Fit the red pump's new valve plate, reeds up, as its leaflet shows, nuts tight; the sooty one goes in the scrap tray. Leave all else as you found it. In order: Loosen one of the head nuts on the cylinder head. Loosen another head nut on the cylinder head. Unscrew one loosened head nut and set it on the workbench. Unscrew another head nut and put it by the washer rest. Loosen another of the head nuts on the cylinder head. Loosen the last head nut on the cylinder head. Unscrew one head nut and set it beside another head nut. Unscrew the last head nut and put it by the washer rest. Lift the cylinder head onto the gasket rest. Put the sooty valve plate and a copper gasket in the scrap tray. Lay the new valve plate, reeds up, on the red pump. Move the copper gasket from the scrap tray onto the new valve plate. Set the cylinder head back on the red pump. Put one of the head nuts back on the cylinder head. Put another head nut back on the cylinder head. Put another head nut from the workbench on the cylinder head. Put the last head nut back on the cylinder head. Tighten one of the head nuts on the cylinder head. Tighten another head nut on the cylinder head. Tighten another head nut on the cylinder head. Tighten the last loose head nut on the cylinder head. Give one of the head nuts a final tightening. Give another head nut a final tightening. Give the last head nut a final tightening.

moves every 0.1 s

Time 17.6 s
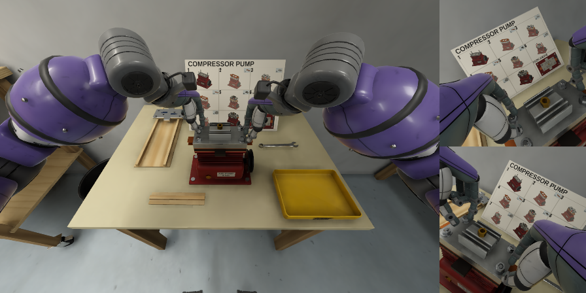C548 R520570325480598493487505599005t516531625i516560625m506544574r490540566e595556283 L484569335520598493484497401004t515466624i517438626m506457574r490460566e405552287 E500548

R495500479t499504499 L496503524i497507498
R482500487t500501500 L516503511
R480500502 L519500493i499500500
R480501516e484499514 L508501478i500498501e498499499
R494502521i502489498 L491501479
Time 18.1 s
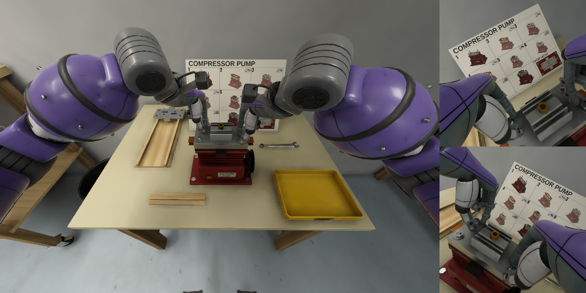C548 R514570325480598493487505599004t515533625i516561626m506544574r490540566e593556285 L488570333520598493485496401005t515467624i516439626m506457574r490460566e410552290 E500548

R514500514 L480499490
R523499503i500499500 L478500504
R519499494t493506498i500501500 L478501515i498508498
R506500492 L481504515i497510497
R500500495t499501500
